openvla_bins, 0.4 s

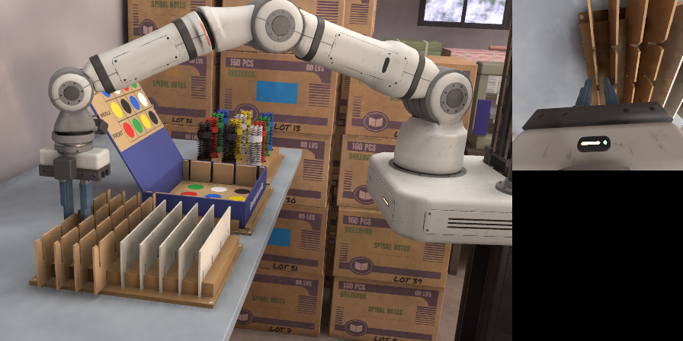R -320 78 1004, -4 96 28, 98 9 -15, 22. Base. Camera 447, 4 -96 -28

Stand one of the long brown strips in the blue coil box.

128 139 131 128 128 128 50 128 128 128
